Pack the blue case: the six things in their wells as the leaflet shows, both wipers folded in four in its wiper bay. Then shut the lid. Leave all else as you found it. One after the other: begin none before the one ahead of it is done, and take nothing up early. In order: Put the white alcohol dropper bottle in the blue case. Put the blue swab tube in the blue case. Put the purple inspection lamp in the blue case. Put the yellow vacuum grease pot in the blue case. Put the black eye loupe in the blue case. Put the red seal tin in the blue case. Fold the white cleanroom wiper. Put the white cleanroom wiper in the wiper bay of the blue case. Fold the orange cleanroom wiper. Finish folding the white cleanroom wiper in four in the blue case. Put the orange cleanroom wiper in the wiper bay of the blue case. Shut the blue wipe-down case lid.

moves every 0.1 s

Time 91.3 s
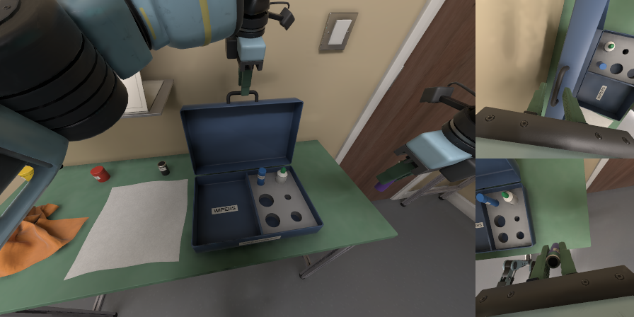C545 R579568303494597525597500523017e642534245 L506541358495596529516529406031e459512288 E500544

R468520513e486495529 L497493481499496499500e478489500
R473516512501501501500e487497524 L495498471499494499500e467488501
R474517512500501501500 L494500466499493498500e465490501
R469521514500502500500 L494502457498491498500e464492499
R462524517500502500500 L492503449498489498500e464492498
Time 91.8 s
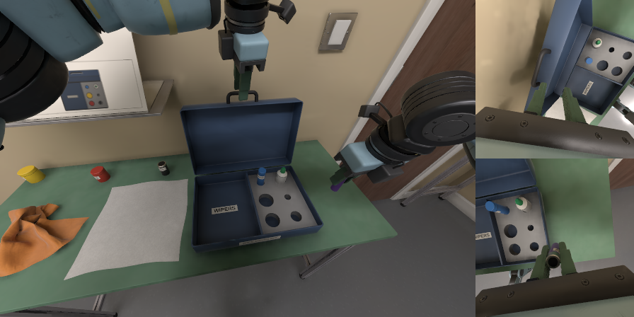C545 R562579311495597525598500520017e632532261 L503540342494596527528528408031e443507288 E500544

R459525518500502500500 L489505447498488497500e465493496
R461526518 L486506448497487497500
R469526514501501500500 L479510452497486497500
R478526510 L471514458497485497500
R488524505500501501500 L464518465497485497500e456504492
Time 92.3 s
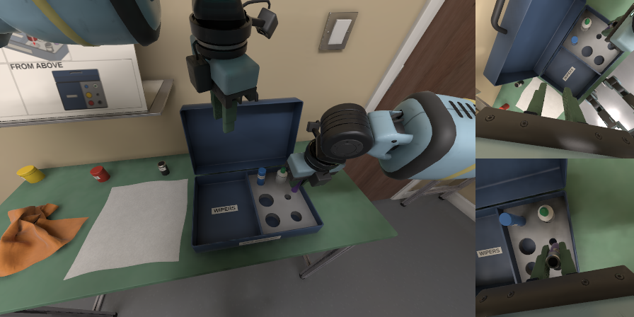C545 R544592319496597525598499518017e617536278 L495543318494597524549523416031e422505285 E500544

R495519502 L460521470497485496500e454507490
R499511500 L459521472497485496500e454509487
L457522474497485497500
L457522477497485497500
L456523480497485497500e457523483
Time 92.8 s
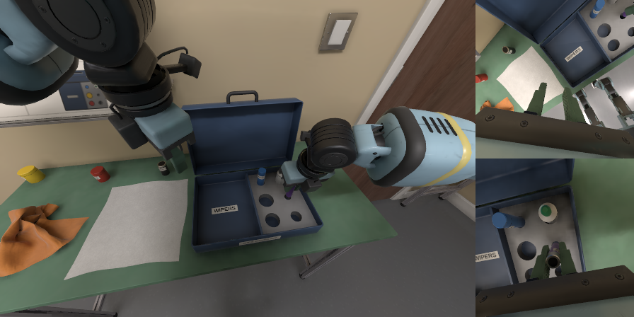C545 R542599320495597525599500517017e616539279 L470556301495598517574515435031e397511278 E500544

L455523485498485497500
L454523489498485497500
L454523492497486497500
L453523493497486497500
L453523495498485497500
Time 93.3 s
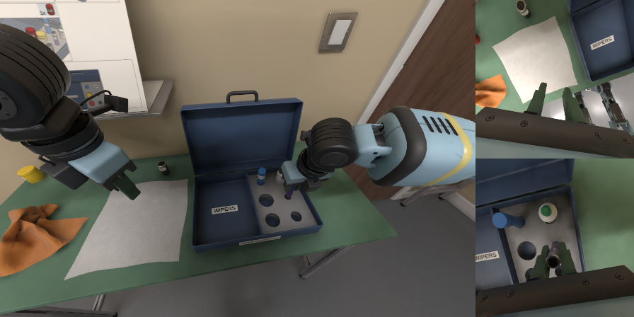C545 R542599320495597525599500517017e617539279 L447568295497599513589508455031e374525263 E500544

L454523495498485497500e468521458
L456522495498486497500
L459520496499488497500
L470515498499491498500
L482509499499494499500
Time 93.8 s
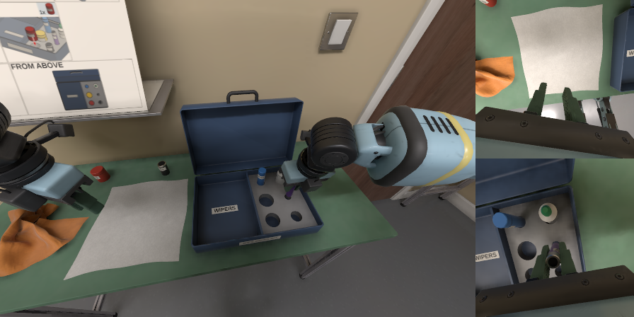C545 R542599320495597525599500517017e617539279 L422580293501600509598501481031e361536242 E500544

L492504499
hold
L500500500
hold
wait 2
R500501500
